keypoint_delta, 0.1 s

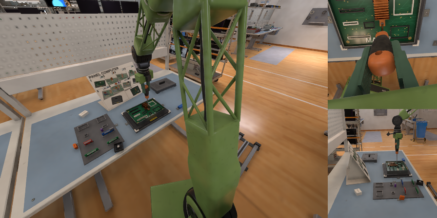R -120 408 638, 0 100 1, 63 0 77, 31. Base. Camera 618, 0 66 75, 100 0 0

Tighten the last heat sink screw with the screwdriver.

R500504502502500507497500487 B500500500
